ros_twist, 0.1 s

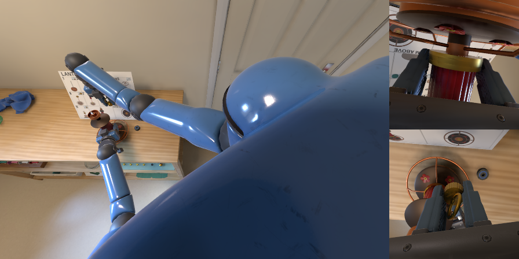R 734 -88 1058, 3 1 -100, -55 -83 -3, 26. L 711 7 929, 88 -29 -37, 32 95 0, 65. Base. Camera 77 -49 1584, 34 -37 -86, -73 -68 0

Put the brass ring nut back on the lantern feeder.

right_twist: {linear: {x: -0.025, y: 0.166, z: 0.141}, angular: {x: -0.02, y: 0.02, z: 1.35}}
right_gripper: {position: 0.015}
left_twist: {linear: {x: 0.000, y: 0.000, z: 0.000}, angular: {x: 0.00, y: 0.00, z: 0.00}}
left_gripper: {position: 0.054}
cmd_vel: {linear: {x: 0.000, y: 0.000}, angular: {z: 0.00}}
